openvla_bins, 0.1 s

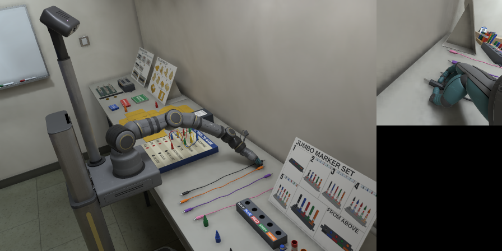R 362 193 1693, 62 59 51, 34 39 -86, 6, tips 15 26 90, 15 52 92, 5 37 62. Base. Camera 981, -14 -88 -45

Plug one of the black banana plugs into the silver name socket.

128 128 128 128 128 128 8 128 128 128 128 127 128 128 128 128 128 128 128
